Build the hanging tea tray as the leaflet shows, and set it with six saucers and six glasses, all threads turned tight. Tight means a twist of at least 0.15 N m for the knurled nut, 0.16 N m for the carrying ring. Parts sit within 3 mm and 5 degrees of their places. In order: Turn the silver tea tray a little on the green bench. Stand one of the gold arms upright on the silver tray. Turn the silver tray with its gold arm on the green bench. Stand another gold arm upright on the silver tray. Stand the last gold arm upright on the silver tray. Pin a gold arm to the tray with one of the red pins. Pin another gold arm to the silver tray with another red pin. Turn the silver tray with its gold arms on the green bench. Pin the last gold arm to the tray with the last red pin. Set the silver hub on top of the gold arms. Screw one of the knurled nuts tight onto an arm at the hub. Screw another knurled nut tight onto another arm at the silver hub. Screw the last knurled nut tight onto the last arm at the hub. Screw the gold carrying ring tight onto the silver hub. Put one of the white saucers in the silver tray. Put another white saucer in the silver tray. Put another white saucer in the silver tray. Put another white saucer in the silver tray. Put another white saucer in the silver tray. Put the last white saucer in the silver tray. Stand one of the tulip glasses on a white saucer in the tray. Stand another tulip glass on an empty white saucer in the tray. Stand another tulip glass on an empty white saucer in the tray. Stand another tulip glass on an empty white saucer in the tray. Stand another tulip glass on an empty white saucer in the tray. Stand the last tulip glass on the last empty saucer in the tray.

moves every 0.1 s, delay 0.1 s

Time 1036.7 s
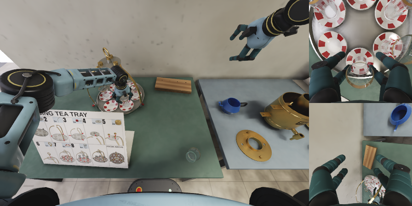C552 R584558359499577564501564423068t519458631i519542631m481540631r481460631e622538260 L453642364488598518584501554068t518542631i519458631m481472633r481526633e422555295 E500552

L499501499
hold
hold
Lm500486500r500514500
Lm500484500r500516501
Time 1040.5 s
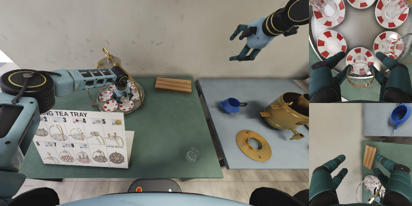C552 R584558359499577564501564423068t519458631i519542631m481540631r481460631e622538261 L453642363488598518584501554068t518542631i519458631m481473633r481527633e422556295 E500552

L499496501
L499497500
hold
hold
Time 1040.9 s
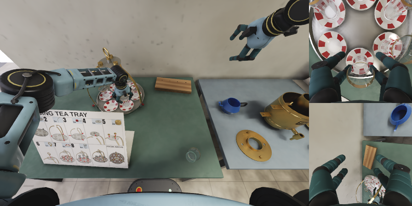C552 R584558359499577564501564423068t519458631i519542631m481540631r481460631e622538260 L453641364488598518584501554068t518542631i519458631m481473633r481527633e422555295 E500552

hold
L499500499
L499501498
L499502498
L499503498
hold
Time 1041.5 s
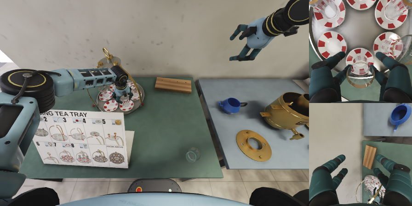C552 R584558359499577564501564423068t519458631i519542631m481540631r481460631e622538260 L453642364488598518584501554068t518542631i519458631m481473633r481527633e422556295 E500552

hold
hold
Lm500486500r500514500
Lm500484500r500516500
Lm500484500r500516500
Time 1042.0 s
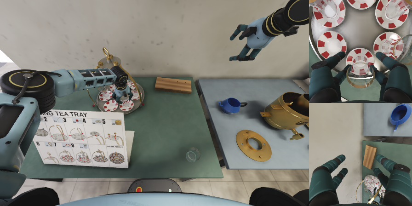C552 R584558359499577564501564423068t519458631i519542631m481540631r481460631e622538261 L453642364488598518584501554068t518542631i519458631m481473633r481528633e422556295 E500552

Lm500489499r500511499
Lm500498499r500502499
Lm500501498r500498498
Lm500503499
Lm500502499
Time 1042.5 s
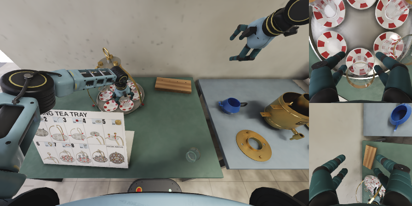C552 R584558359499577564501564423068t519458631i519542631m481540631r481460631e622538260 L453642364488598518584501554068t518542631i519458631m481459632r481541632e422556295 E500552

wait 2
L500496499m500498500r500502500
L500492498
L501486496
L502481493
L504477489
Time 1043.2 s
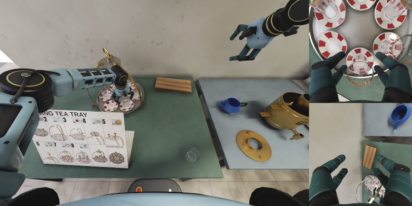C552 R584558359499577564501564423068t519458631i519542631m481540631r481460631e622538260 L453640364488598518584501554068t518542631i519458631m481459631r481542631e421555295 E500552

L505474485
L506475479500500500500
L507477475
L508479472
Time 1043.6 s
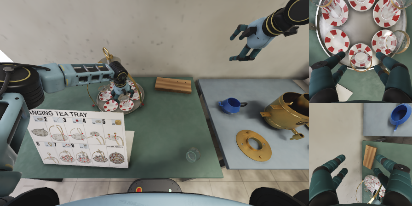C552 R584558359499577564501564423068t519458631i519542631m481540631r481460631e622538260 L454633360488597518585501553068t518542631i519458631m481458631r481542631e417549293 E500552

L509480470e489482493
L511481469499501500500e492482494
L513479469499503500500
L520476470499509500500
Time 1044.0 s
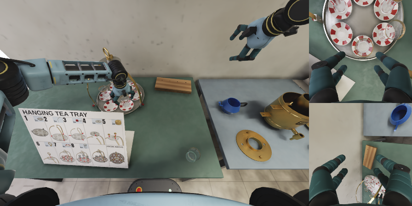C552 R584558359499577564501564423068t519458631i519542631m481540631r481460631e622538261 L457627352488597519585500553068t518542631i519458631m481458631r481542631e413543291 E500552

L528471471499516500500
L540466472499525500500
L550462472499533500500
L557461470499540500500
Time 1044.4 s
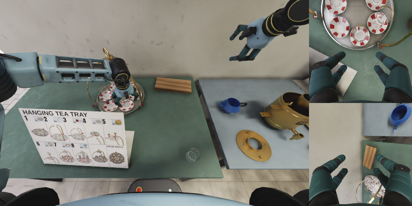C552 R584558359499577564501564423068t519458631i519542631m481540631r481460631e622538261 L466618342490597520592501540068t518542631i519458631m481458631r481542631e412538289 E500552

L561462467499543500500
L564466464499546499500
L565471461500546498500
L564478457500547497500e524491506
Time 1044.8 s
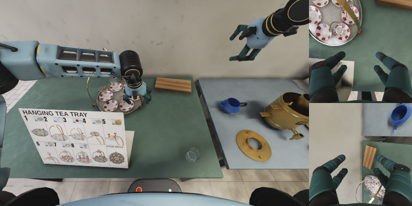C552 R584558359499577564501564423068t519458631i519542631m481540631r481460631e622538261 L485606332500598522600501496068t518542631i519458631m481458631r481542631e417533290 E500552

L564485453501547496500
L562493450502547495500
L561502447502547494500
L557512445502546493500
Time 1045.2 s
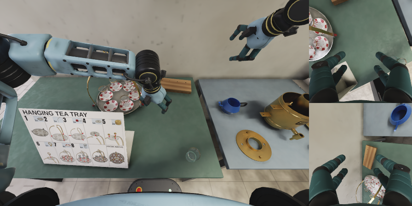C552 R584558359499577564501564423068t519458631i519542631m481540631r481460631e622538261 L504600320512597520588499452068t518542631i519458631m481458631r481542631e425530293 E500552

L554520444503544493500
L551528444503542492500
L547535444504540491500
L543542446504537491500
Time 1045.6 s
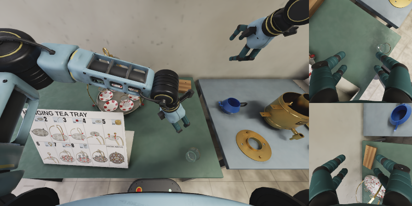C552 R584558359499577564501564423068t519458631i519542631m481540631r481460631e622538261 L523604303526596514554498416068t518542631i519458631m481458631r481542631e435535296 E500552

L538546450504533491500
L532547458503527492500
L527546467502521493500
L521541478501513495500e526525499
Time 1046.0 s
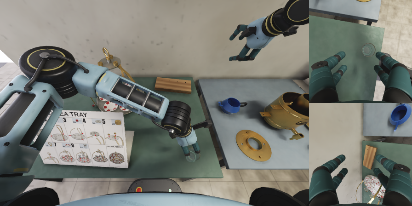C552 R583558359499577564501564423068t519458631i519542631m481540631r481460631e622538261 L537617287538593505516499401068t518542631i519458631m481458631r481542631e446545298 E500552

L517534487501508497500e521520499
L511525493
L507517497
L504509498
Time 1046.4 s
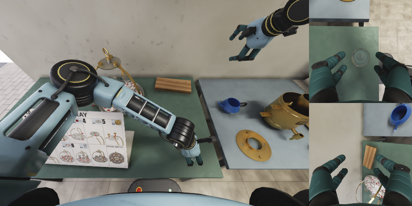C552 R583558359499577564501564423068t519458631i519542631m481540631r481460631e621538261 L544630280542591500501500400068t518542631i519458631m481458631r481542631e453552298 E500552

hold
L500501499
hold
hold
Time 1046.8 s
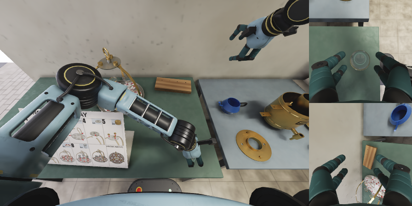C552 R583558359499577564501564423068t519458631i519542631m481540631r481460631e621538261 L546634280543590500500500400068t518542631i519458631m481458631r481542631e455553298 E500552

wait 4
L500502499
L501504499
L503508499
L505512500500499500500
L507516499
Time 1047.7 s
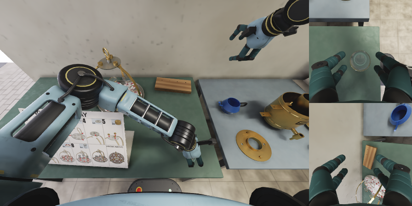C552 R583558359499577564501564423068t519458631i519542631m481540631r481460631e621538261 L547635280543590500500500400068t518542631i519458631m481458631r481542631e455554298 E500552

L508518499
L508517499
L506515499
L504511500
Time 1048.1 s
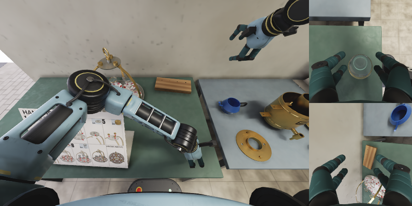C552 R583558359499577564501564423068t519458631i519542631m481540631r481460631e621538261 L549640280542591500501500400068t518542631i519458631m481458631r481542631e459558297 E500552

L503508499
hold
hold
hold
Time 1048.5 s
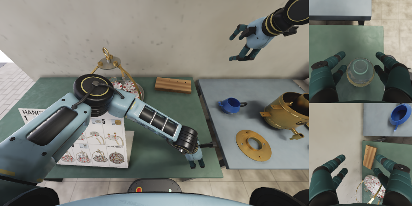C552 R583558359499577564501564423068t519458631i519542631m481540631r481460631e621538261 L551644280542591500501500400068t518542631i519458631m481458631r481542631e460560296 E500552

hold
Lm500515500r500486500
Lm500514500r500487500
Lm500513500r500488500
Lm500512500r500489500
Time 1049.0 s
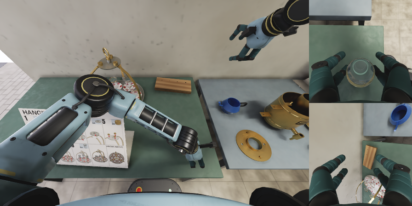C552 R583558359499577564501564423068t519458631i519542631m481540631r481460631e621538261 L551644280542591500501500400068t518542631i519458631m481467632r481534631e460560296 E500552

Lm500511499r500490500
Lm500511499r500490500
Lm500513498r500489499
Lm500512498r500488499
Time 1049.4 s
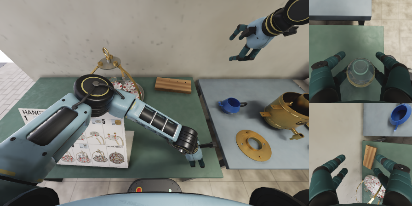C552 R583558359499577564501564423068t519458631i519542631m481540631r481460631e621538261 L551644280542591500501500400068t518542631i519458631m481474632r481528632e460560296 E500552

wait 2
L499497499
L499493499
L500486499
L500479499
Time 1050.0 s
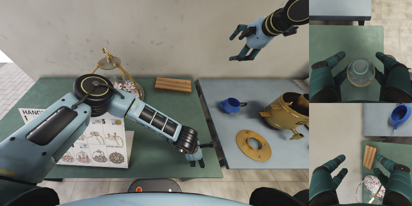C552 R583558359499577564501564423068t519458631i519542631m481540631r481460631e621538261 L551643280542591500501500400068t518542631i519458631m481474633r481528633e460560296 E500552

L499472499
L498468500
L495468506500499500500
L490471513500498500500
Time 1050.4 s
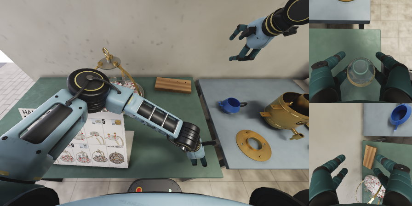C552 R583558359499577564501564423068t519458631i519542631m481540631r481460631e621538261 L551637280543591501501500400068t518542631i519458631m481474633r481528633e459556297 E500552

L480477526500495501500
L471483536500493501500
L461489547500490501500
L453494554501489501500
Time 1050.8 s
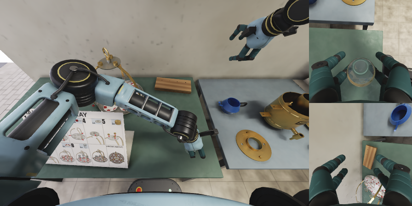C552 R583558359499577564501564423068t519458631i519542631m481540631r481460631e621538261 L547628286542591502504500400068t518542631i519458631m481474633r481528633e452551298 E500552

L447497557501488501500
L443498556501487501500e449491496
L440498553500487501500
L437498550500487501500
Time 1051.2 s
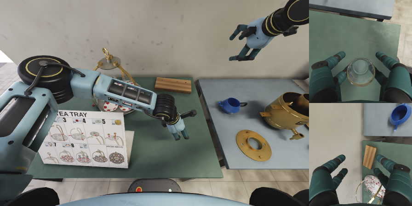C552 R583558359499577564501564423068t519458631i519542631m481540631r481460631e622538261 L530626305541591508518501402068t518542631i519458631m481474633r481528633e436548298 E500552

L434498547500487501500
L432498544501487501500
L430498541500487501500
L428499537500488501500
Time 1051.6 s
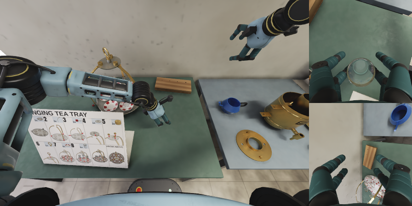C552 R584557359499577564501564423068t519458631i519542631m481540631r481460631e622538261 L509625321539591514532501405068t518542631i519458631m481474633r481528633e419547294 E500552

L426499533500488500500e457499476
L424500530500487500500
L423500526500487500500
L422500522500487500500
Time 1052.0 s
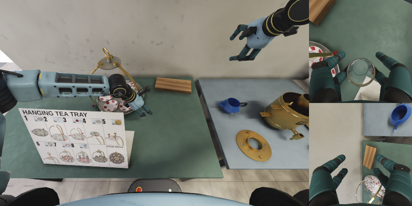C552 R584558359499577564501564423068t519458631i519542631m481540631r481460631e622538260 L489625332537591518543500410068t518542631i519458631m481474633r481528633e404547286 E500552

L421499518500487500500
L420499514500487500500
L419500509500487500500
L420500506500487500500e473504463
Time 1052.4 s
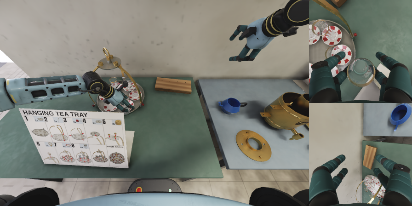C552 R584558359499577564501564423068t519458631i519542631m481540631r481460631e622538260 L460625340534591524558500418068t518542631i519458631m481474633r481528633e391549275 E500552

L424501504500488500500e478502466
L432502504501488500500
L447504508500490500500
L463506513500493500500
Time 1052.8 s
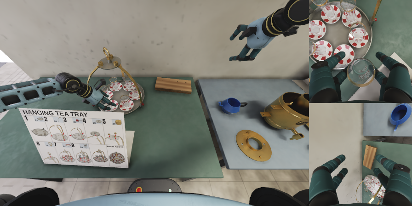C552 R584557359499577564501564423068t519458631i519542631m481540631r481460631e622538261 L435625342531591529568499427068t518542631i519458631m481474633r481528633e383550263 E500552

L483509521500496501500
L498511527
L508513531
L511513532
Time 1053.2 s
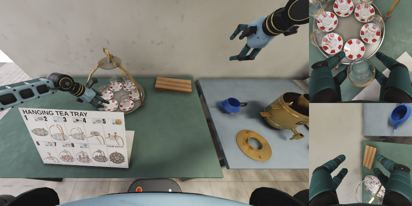C552 R584557359500577564501564423068t519458631i519542631m481540631r481460631e622538261 L427628348530591530573499431068t518542631i519458631m481474633r481528633e384551264 E500552

L512512529
L512510526
L510507520
L507505514
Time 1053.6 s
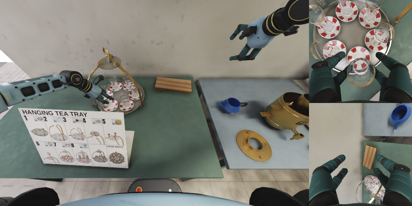C552 R584557359499577564501564423068t519458631i519542631m481540631r481460631e622538261 L429632358529591530573499432068t518542631i519458631m481474633r481528633e391553274 E500552

L504503507
hold
hold
hold
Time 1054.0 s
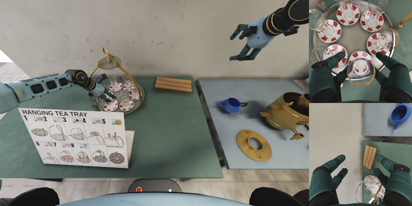C552 R584557359499577564501564423068t519458631i519542631m481540631r481460631e622538261 L431634362529591531573500432068t518542631i519458631m481474633r481528633e393554277 E500552

hold
hold
hold
hold
L500499499
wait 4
L501499499
hold
hold
hold
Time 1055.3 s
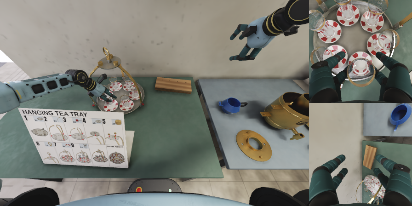C552 R584557359499577564501564423068t519458631i519542631m481540631r481460631e622538261 L432634362529591531573500432068t518542631i519458631m481474633r481528633e394554277 E500552

L500501499
L500504499
L500509499
L500513499
L500513499
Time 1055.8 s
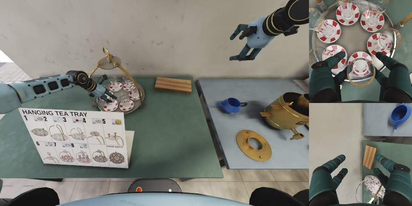C552 R584557359499577564501564423068t519458631i519542631m481540631r481460631e622538261 L432636362529591531573500432068t518542631i519458631m481474633r481528633e394555277 E500552

L500510499
L500506498
hold
hold
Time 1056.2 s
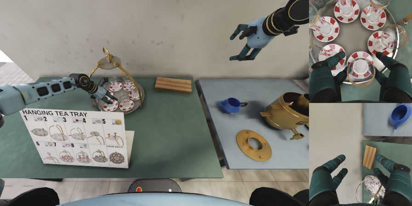C552 R584557359499577564501564423068t519458631i519542631m481540631r481460631e622538261 L432639362529591531573500432068t518542631i519458631m481474633r481528633e395557278 E500552

L500499499
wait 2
L500500499
L500502499
L500503499499500500500
L500504499
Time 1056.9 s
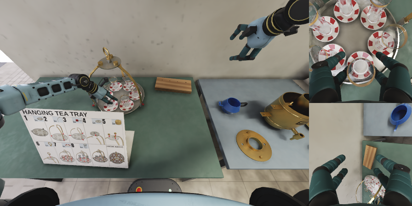C552 R584557359499577564501564423068t519458631i519542631m481540631r481460631e622538261 L432640362529591531573500432068t518542631i519458631m481474633r481528633e395557278 E500552

L500503499
hold
L500500499
hold
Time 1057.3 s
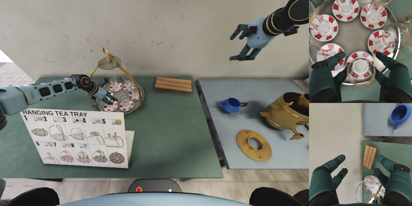C552 R584557359499577564501564423068t519458631i519542631m481540631r481460631e622538261 L432641362529591530573499432068t518542631i519458631m481474633r481528633e396558279 E500552

hold
Lm500486500r500514500
Lm500484501r500516500
Lm500484501r500516500
Lm500487499r500510499
Lm500496498r500501498
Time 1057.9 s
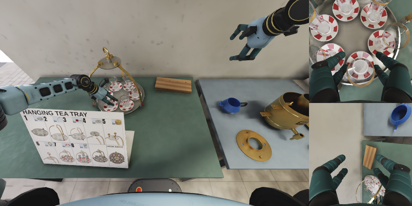C552 R584557359499577564501564423068t519458631i519542631m481540631r481460631e622538261 L432641362529591530573499432068t518542631i519458631m481460634r481542634e396558279 E500552

Lm500501498
Lr500497499
Lr500498499
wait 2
L499497498t500506500i500494500m500492500r500508500
L498493497r500508500
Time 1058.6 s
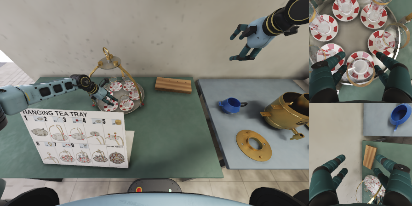C552 R584557359499577564501564423068t519458631i519542631m481540631r481460631e622538261 L432641362529591530573499432068t518542631i519458631m481460631r481540631e396558279 E500552

L496487494
L495482492
L493478487e488486488
L491476483
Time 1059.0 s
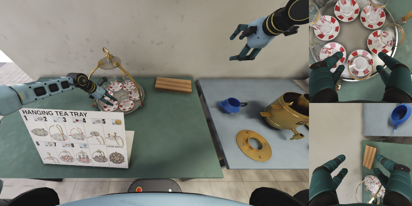C552 R584557359499577564501564423068t519458631i519542631m481540631r481460631e622538261 L430637360529591530573500432079t518548631i519453631m481452632r481548631e394556277 E500552

L490477478
L489479474
L488481472
L488482470
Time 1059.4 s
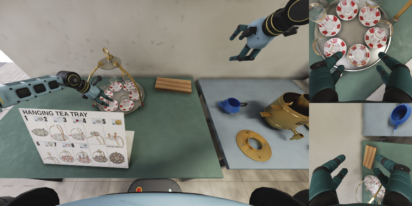C552 R584558359499577564501564423068t519458631i519542631m481540631r481460631e622538261 L427630354529591530573500432079t518548631i519452631m481452632r481548631e388552271 E500552

L487481470
L488478472
L490471477500499500500
L492461484500498500500
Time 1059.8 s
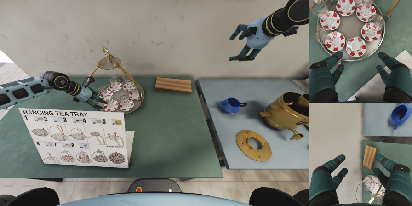C552 R584558359499577564501564423068t519458631i519542631m481540631r481460631e622538261 L423624345529591531573500432079t518548631i519452631m481452632r481548631e382550260 E500552

L495448494500497500500
L497437503500495500500
L499429511501491500500e502482501
L499424517502487500500
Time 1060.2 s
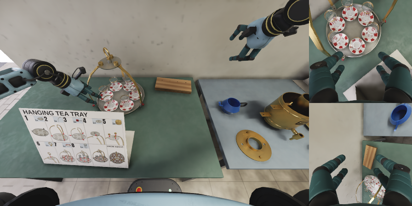C552 R584557359499577564501564423068t519458631i519542631m481540631r481460631e622538261 L421610343528591532575500434079t518548631i519452631m481452632r481548631e379548254 E500552

L500422521504482499500
L500422523507477499500
L499425523510471498500
L498428521512466497500
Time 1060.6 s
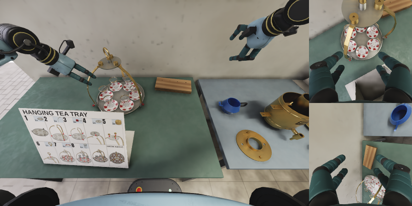C552 R584557359499577564501564423068t519458631i519542631m481540631r481460631e622538261 L421582350520589542588503452079t518548631i519452631m481452632r481548631e381542256 E500552

L498437517514465495500
L498448512514467495500e505483502
L498462508512474495500
L498475504509481496500
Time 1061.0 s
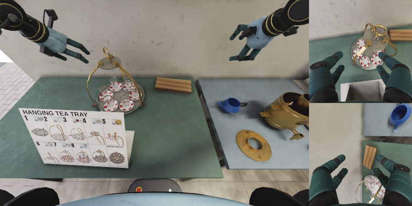C552 R584558359499577564501564423068t519458631i519542631m481540631r481460631e622538261 L420563356505581559599502488079t518548631i519452631m481452631r481548631e382536257 E500552

L499486501506489498500
hold
hold
hold
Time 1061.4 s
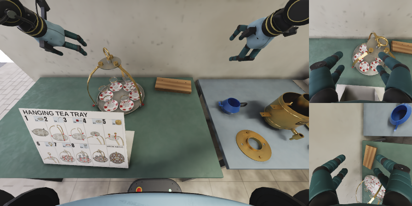C552 R584558359499577564501564423068t519458631i519542631m481540631r481460631e622538261 L419558357499577564600500501079t518548631i519452631m481452631r481548631e383534257 E500552

hold
hold
hold
hold
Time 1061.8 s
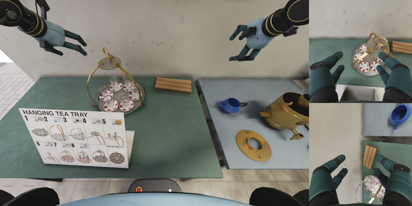C552 R584558359499577564501564423068t519458631i519542631m481540631r481460631e622538261 L419558357499576564600500501079t518548631i519452631m481452631r481548631e383534257 E500552

hold
hold
hold
hold
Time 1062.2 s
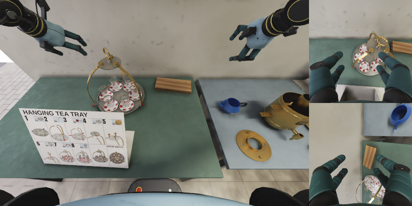C552 R584558359499577564501564423068t519458631i519542631m481540631r481460631e622538261 L419558357499577564600500501079t518548631i519452631m481452631r481548631e383534257 E500552

done
